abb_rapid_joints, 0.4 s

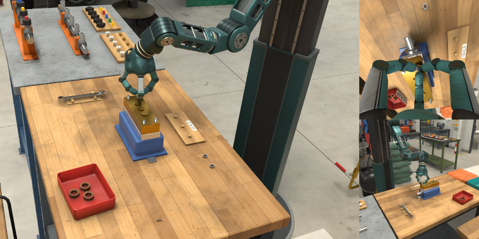R joints 22 26 83 -32 -85 -129, 500 -233 120, -1 1 -100, -21 98 1, 14, tips 0 -15 136, 14 8 136, -14 8 136. Torso joints 837. Base. Camera 1417 469 807, -72 -43 -55, -56 82 9
MoveAbsJ [22.1,26.1,82.8,-31.9,-85.1,-128.8], vmax, fine, tool0;
g_MoveTo 14.5;
Set_thumb [0.0,-15.4,135.5];
Set_index [13.5,7.8,135.8];
Set_middle [-13.5,7.8,135.7];
Set_torso [836.7];
Set_base [0.0,0.0,0.0];

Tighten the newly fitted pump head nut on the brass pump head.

MoveAbsJ [27.6,21.1,90.8,-6.8,-72.5,-170.1], vmax, fine, tool0;
g_MoveTo 16.0;
Set_thumb [0.0,-16.4,136.5];
Set_index [14.5,7.8,136.8];
Set_middle [-14.5,7.8,136.7];
Set_base [-0.1,0.0,0.0];
